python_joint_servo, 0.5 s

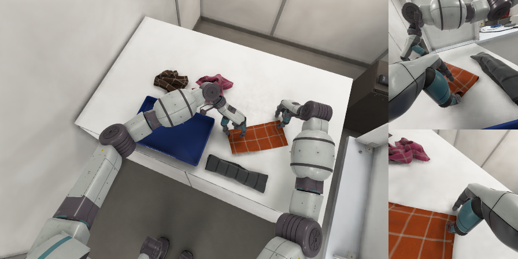R joints 93 25 -45 52 64 -74 -8, 960 -227 837, -25 8 -96, 89 41 -20, 25, tips 22 26 153, 22 90 155, 9 54 93. L joints 92 21 -64 63 111 -70 -48, 800 -60 836, -30 -28 -91, -17 96 -24, 29, tips 21 -22 153, 22 -90 155, 9 -54 93. Torso joints 406. Base. Camera 404 -83 1847, 30 20 -93, 45 -89 -4
right.servo_j([1.625, 0.439, -0.786, 0.905, 1.118, -1.298, -0.132])
right.gripper.move(0.025)
right.move_thumb(0.022, 0.026, 0.153)
right.move_index(0.022, 0.090, 0.155)
right.move_middle(0.009, 0.054, 0.093)
left.servo_j([1.609, 0.360, -1.109, 1.105, 1.934, -1.225, -0.839])
left.gripper.move(0.029)
left.move_thumb(0.021, -0.022, 0.153)
left.move_index(0.022, -0.090, 0.155)
left.move_middle(0.009, -0.054, 0.093)
torso.move(0.406)
base.move(0.000, 0.000, 0.000)

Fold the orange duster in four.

right.servo_j([1.629, 0.471, -0.764, 0.977, 1.116, -1.245, 0.037])
right.gripper.move(0.026)
left.servo_j([1.683, 0.407, -1.154, 1.175, 1.888, -1.186, -0.652])
left.gripper.move(0.026)
left.move_thumb(0.021, -0.025, 0.153)
